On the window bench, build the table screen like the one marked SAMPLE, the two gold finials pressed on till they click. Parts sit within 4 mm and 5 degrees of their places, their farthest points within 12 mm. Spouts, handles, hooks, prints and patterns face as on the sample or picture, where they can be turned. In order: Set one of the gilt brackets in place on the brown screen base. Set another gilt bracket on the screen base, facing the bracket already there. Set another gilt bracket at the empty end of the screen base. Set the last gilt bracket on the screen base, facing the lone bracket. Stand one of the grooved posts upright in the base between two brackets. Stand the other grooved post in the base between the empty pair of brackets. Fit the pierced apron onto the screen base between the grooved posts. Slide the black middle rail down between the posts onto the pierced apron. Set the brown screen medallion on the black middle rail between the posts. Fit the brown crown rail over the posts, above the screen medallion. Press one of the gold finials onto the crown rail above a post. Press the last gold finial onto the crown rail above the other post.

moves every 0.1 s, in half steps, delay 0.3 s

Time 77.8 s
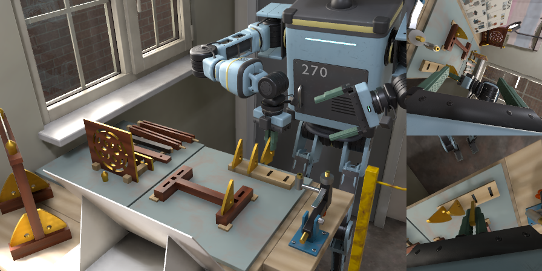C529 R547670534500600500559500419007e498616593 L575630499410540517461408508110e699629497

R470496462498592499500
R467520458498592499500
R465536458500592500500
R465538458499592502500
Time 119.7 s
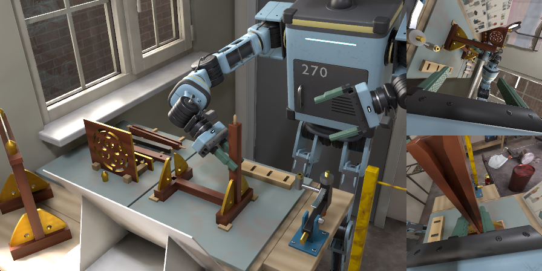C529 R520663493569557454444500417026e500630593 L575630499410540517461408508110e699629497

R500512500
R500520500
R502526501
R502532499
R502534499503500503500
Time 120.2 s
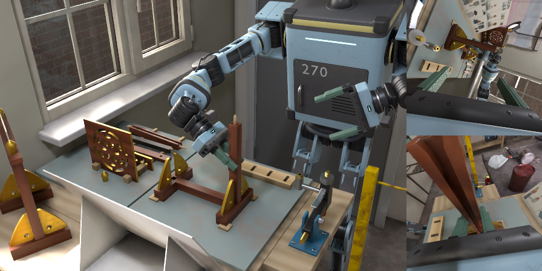C529 R520663493569556454444500417026e501630593 L575630499410540517461408508110e699629497

hold
hold
R502528499
R502520501
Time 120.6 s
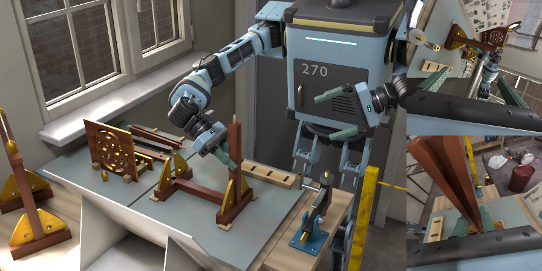C529 R520663493569556454444500417026e501630593 L575630499410540517461408508110e699629497

R502512501502498501500
R502506501
hold
hold
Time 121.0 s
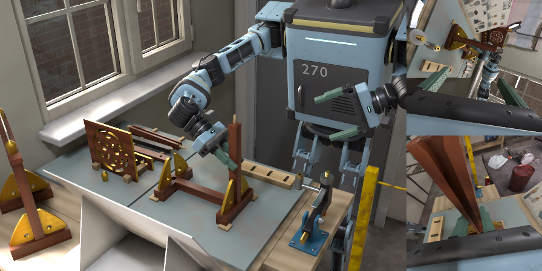C529 R520663493569556454444500417026e501630593 L575631499410540517461408508110e699629497

R502506501502500501500
hold
hold
R502510501
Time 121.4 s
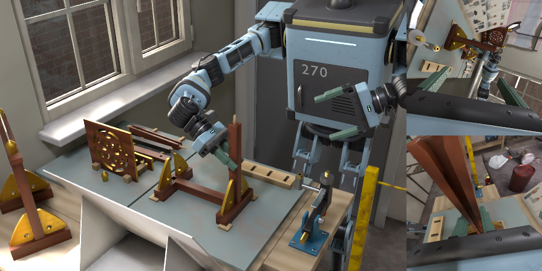C529 R520663493569556454445500417026e501630593 L575630499410540517461408508110e699629497

R502516501
R502524501501500502500
R502532499503500503500
R502536499
R502540499
R502542499
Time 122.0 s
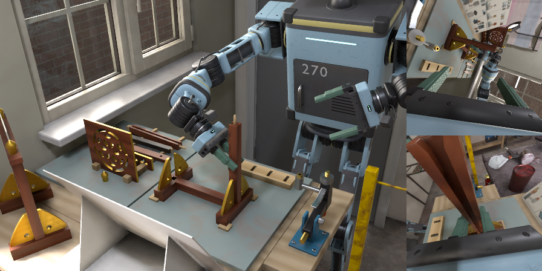C529 R520663493569556454445500417026e501630593 L575630499410540517461408508110e699629497

R504540499
R502532499
R502524499
R502514501504500501500
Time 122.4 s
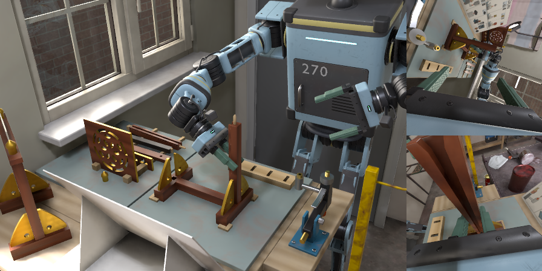C529 R520663493569556454445500417026e501630593 L576630499410540517461408508110e699629497

R502506501502500501500
hold
hold
R500504500
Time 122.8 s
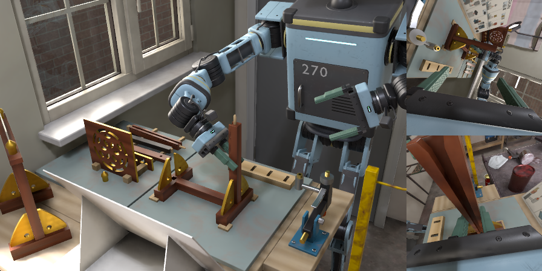C529 R520663493569556454444500417026e500630593 L575631499410540517461408508110e699629497

hold
R500506500502500501514
hold
hold
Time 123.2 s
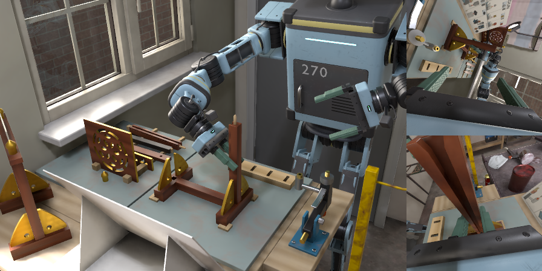C529 R520663493569556454444500417026e500630593 L575630499410540517461408508110e699629497

hold
hold
hold
hold
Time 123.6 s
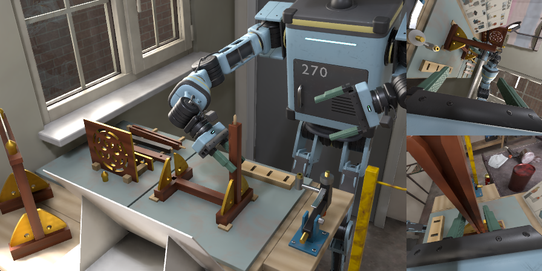C529 R520663493568557454444500417040e501630593 L575630499410540517461408508110e699629497

hold
hold
R502504501
hold
R499504502
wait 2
R495496503500500500496
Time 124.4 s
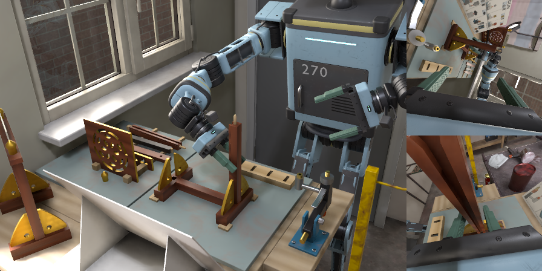C529 R520664493568557455445500417040e501630593 L575630499410540517461408508110e699629497

R487490509
R474480517
R463474526e478480523
R456472535504508499500
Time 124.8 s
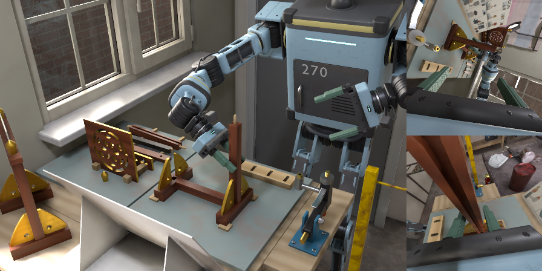C529 R519663494568557454445500417036e500629594 L575630499410540517461408508110e699629497

R450478541511518499500
R445492550520534498500
R443506558528548498500
R441516564536560498500
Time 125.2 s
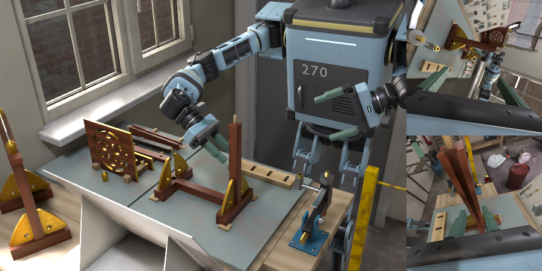C529 R511658500566558453441502419036e493626602 L575630499410540517461408508110e699629497

R440522567539568497500
R439526569539570497500
R437526571538570499500
R436524572535572500500
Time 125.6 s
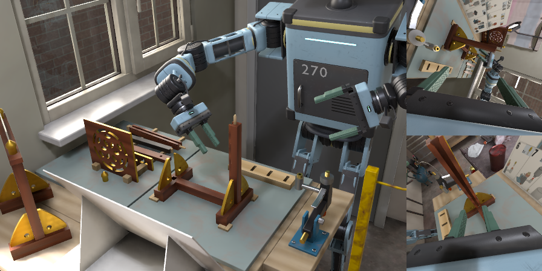C529 R498659513547569445415518450036e484620622 L575630499410540517461408508110e699629497

R435524574533574502500
R435524576529574502500
R434522578526574504500
R432522580523574507500e499480537
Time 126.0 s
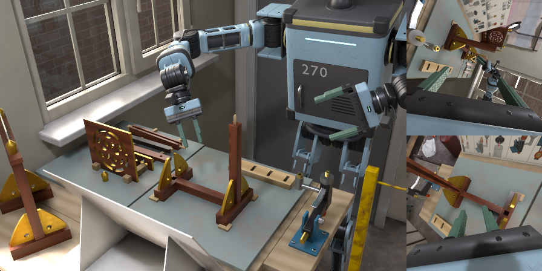C529 R485665529517584448403524506036e481613635 L575630499410540517461408508110e699629497

R432520580520576510500e500484527
R434520580517576512500e500492521
R437524583517576513500e500498515
R443524585514576515500
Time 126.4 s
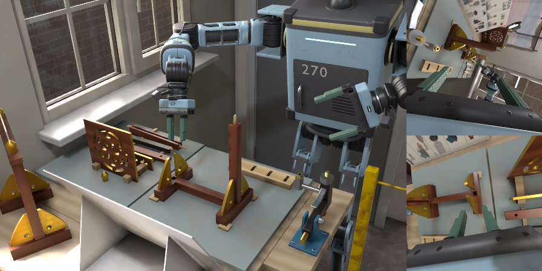C529 R470669546488592463421514560036e481609643 L575630499410540517461408508110e699629497

R448526587511576518500
R457534592511574520500
R468538593508574523500
R477542595504574526500
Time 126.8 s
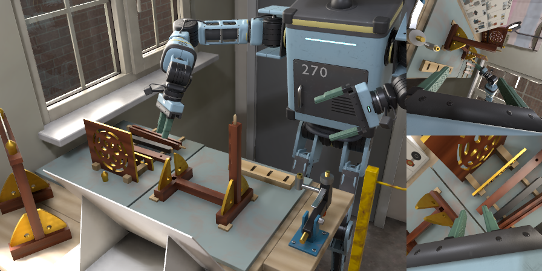C529 R456674564463592488466499594036e481610647 L575630499410540517461408508110e699629497

R483546597501574530500e501518504
R487544592501568530500
R492540581503560526500
R495530557500544519500
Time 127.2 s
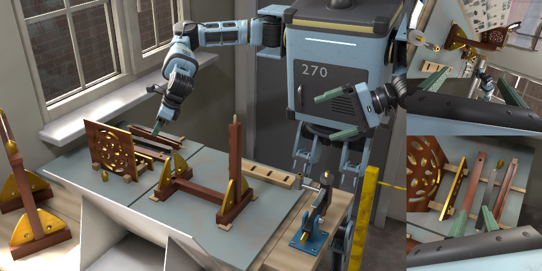C529 R450683585448584517522493597036e481614649 L575630499410540517461408508110e699629497

R498518535500528513500
R499506516
R501502504502504501500
hold
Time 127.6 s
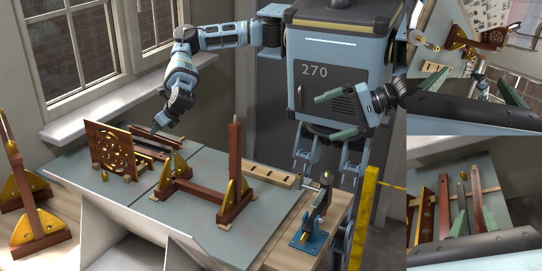C529 R448690600445574539558500581036e481618649 L575630499410540517461408508110e699629497

hold
R500500500
hold
R500498500
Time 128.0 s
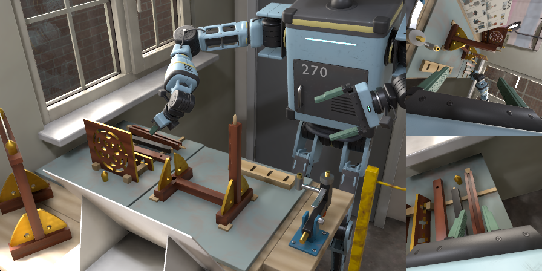C529 R448691601446573542561500579036e481618648 L575630499410540517461408508110e699629497

R500498500
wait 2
R499512502
R499528502
R500538500
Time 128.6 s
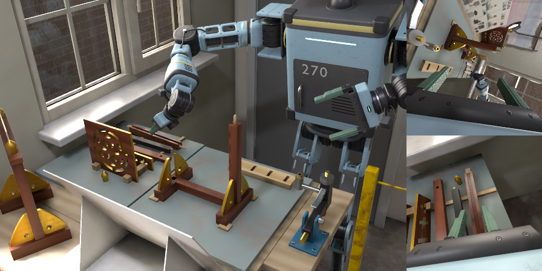C529 R448690601446573542561500579036e481618648 L575630499410540517461408508110e699629497

R500538500
R500532500
R500520500
R500510500
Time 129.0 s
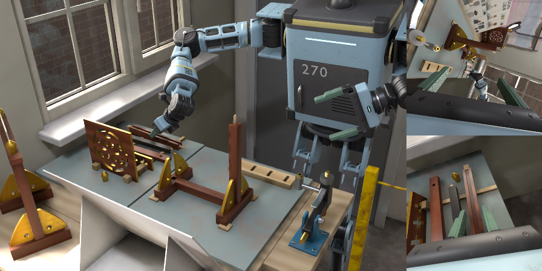C529 R448696602446573542561500579036e481621647 L575630499410540517461408508110e699629497

hold
hold
R500500500500500500464
hold
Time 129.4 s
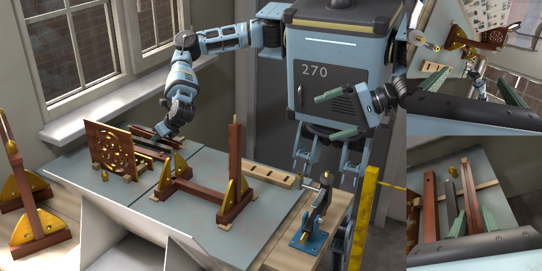C529 R448700602446573542561500579036e482622646 L575630499410540517461408508110e699629497

hold
hold
hold
hold
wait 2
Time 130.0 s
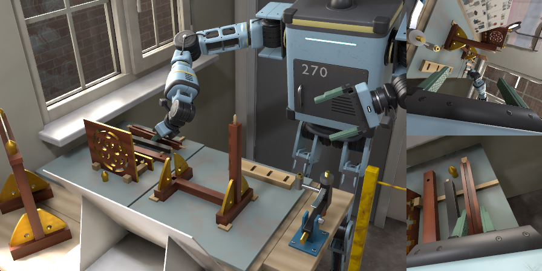C529 R448700602446573542561500579026e482622646 L575630499410540517461408508110e699629497

R500492500
R500480500
R501462498
R503448497502496499500e498474512
R508438486509482492500e497468510
R516434474517466484500
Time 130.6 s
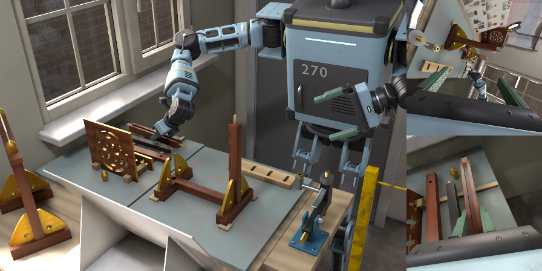C529 R448696601446573542561500579026e481620647 L575630499410540517461408508110e699629497

R525438460528446477500
R531436445533432473500
R537438440537424469500
R540438439540422466500e501462475
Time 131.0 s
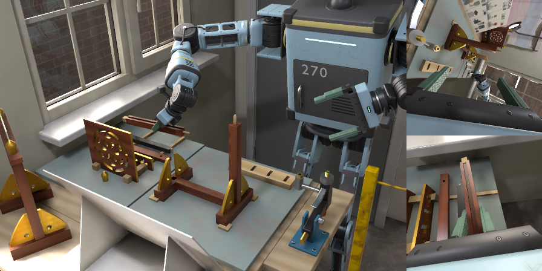C529 R451682596444574536538484591026e481614648 L575630499410540517461408508110e699629497

R540440439540422466500e502460473
R538440438539422468500e503462470
R535440440541420469500e504462468
R529432438540420472500
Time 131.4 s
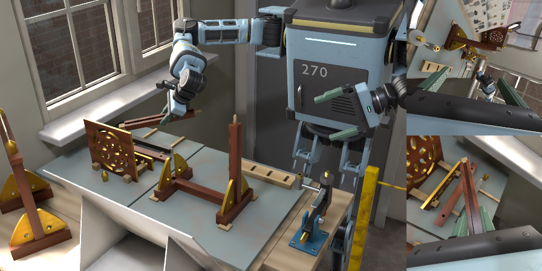C529 R459668583445579526477456587026e481606643 L575630499410540517461408508110e699629497

R523430438541420477500
R513426437541418481500
R503420434542418486500
R498418432543418490500
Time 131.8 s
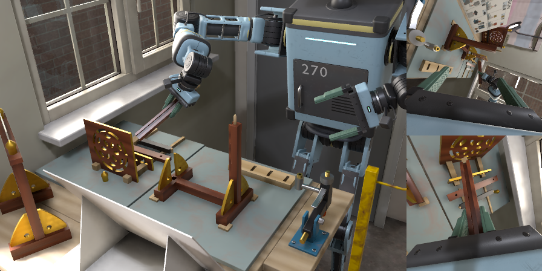C529 R466655569449584518426446540026e482598635 L575630499410540517461408508110e699629497

R497426428547422491500
R498436424551430490500
R502452419559440491500e552464392
R506466418563450492500e572464374
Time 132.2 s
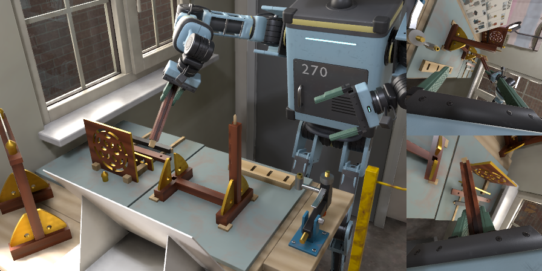C529 R466638554447584515417452473026e487589623 L575630499410540517461408508110e699629497

R506478425559460497500e580482376
R505484435552470499500
R504494447546476499500
R502512465532484499500
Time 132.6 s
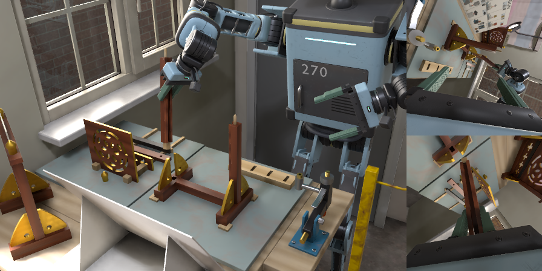C529 R467630537444577531434480428026e501583597 L575631498410540517461408508110e699629497

R499526483515490500500
R497518495
hold
R500500500500500500500
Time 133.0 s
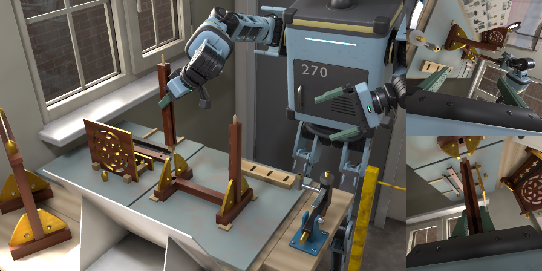C529 R468631529440568541444500417026e512589583 L575630498410540517461408508110e699629497

hold
hold
hold
R500502500
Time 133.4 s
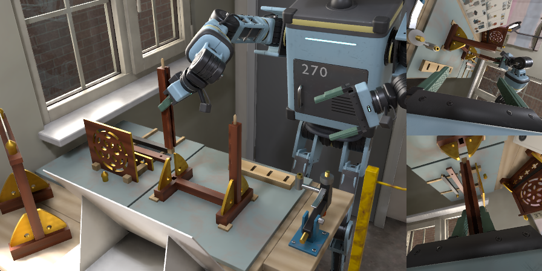C529 R467632529439568541444500417026e512590582 L575630499410540517461408508110e699629497

R501516502
R501532502
R499540502
R498536499
R500528500
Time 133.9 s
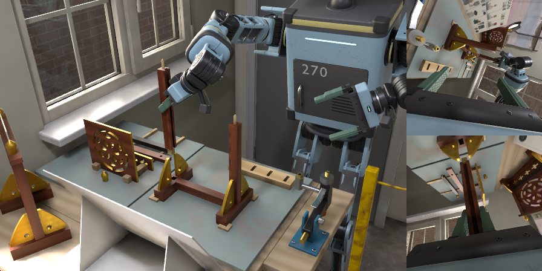C529 R468634529439568541444500417026e511591583 L575630499410540517461408508110e699629497

R500518500
hold
R500502500
hold
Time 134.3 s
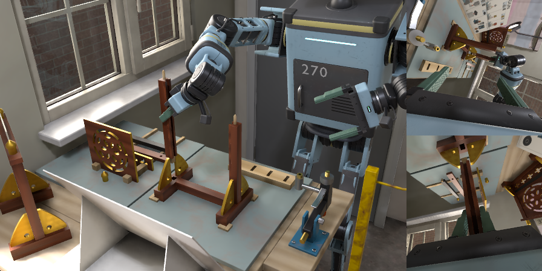C529 R467642529439568541444500417026e511594582 L575630499410540517461408508110e699629497

hold
R500518500
R500536500
R500548500
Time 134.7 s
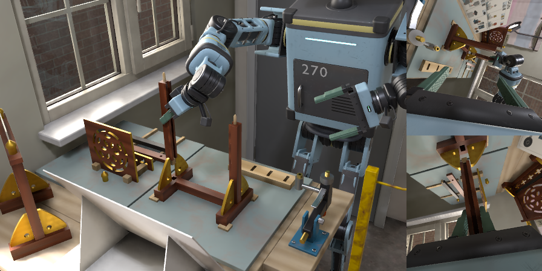C529 R467642529439568541444500417026e510594582 L575630499410540517461408508110e699629497

R501548498
R500548500
R502544501
R502534501
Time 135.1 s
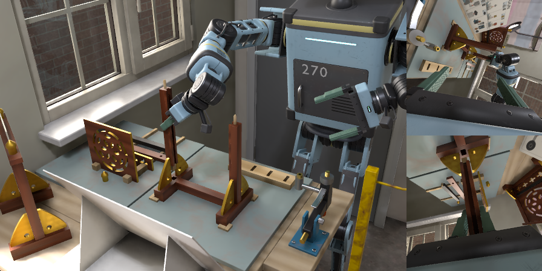C529 R467650529439568541444500417026e510599582 L575630499410540517461408508110e699629497

R500522500
R500518500
hold
hold
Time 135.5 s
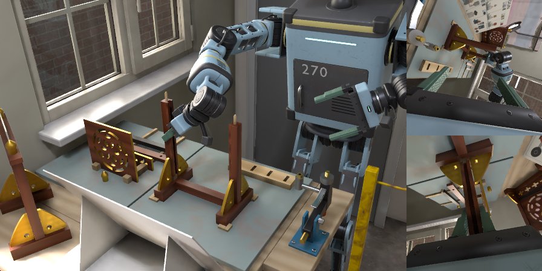C529 R468658529439568541444499417026e510602581 L575630499410540517461408508110e699629497

R498508499501500498500
hold
hold
R500514500
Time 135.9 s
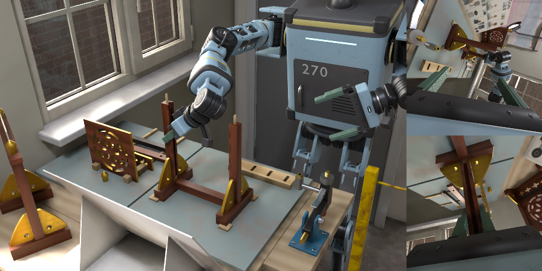C529 R468659529439568541444500417026e510603581 L575631499410540517461408507110e699629497

R498520499
R498526499
R496528499499500496500
R496528501
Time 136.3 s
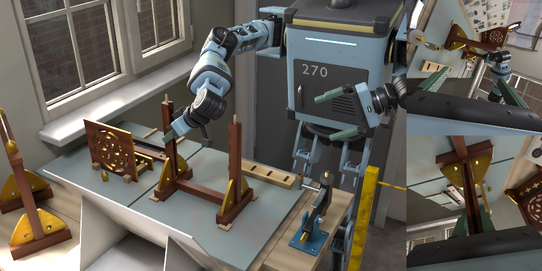C529 R468659529439568541444500417026e511604580 L575630499410540517461408508110e699629497

R498526501
hold
hold
R498520501
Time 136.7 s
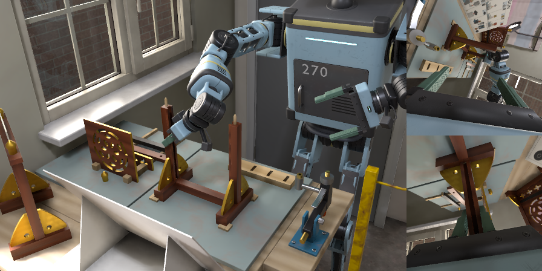C529 R467662529440568541444500417026e511605580 L576630499410540517461408508110e699629497

R498514501
R498508499
R498502499
hold
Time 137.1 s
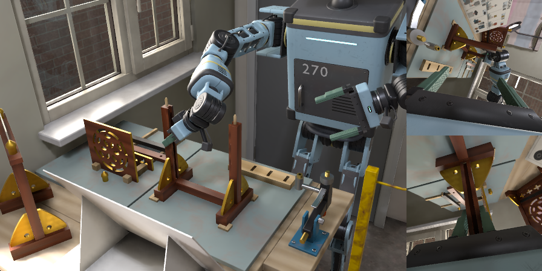C529 R467662529439568541444500417026e511605580 L576631499410540517461408507110e699629497

hold
R500502500
hold
R500502500500500500514
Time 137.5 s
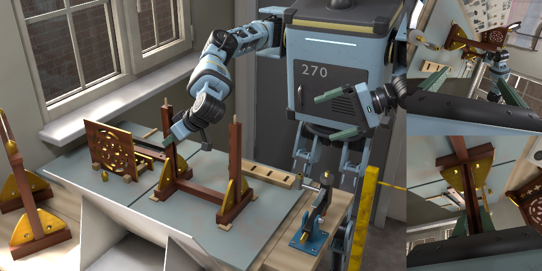C529 R467662529440568541444500417026e511605580 L575630499410540517461408508110e699629497

hold
hold
hold
hold
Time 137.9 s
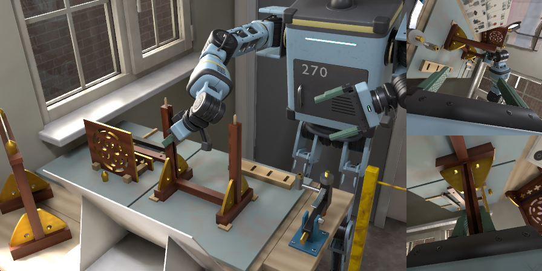C529 R467662529440568541444500417040e511605580 L575630499410540517461408508110e699629497

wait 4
R500504500
hold
hold
hold
R502490499 L531500501498498508500
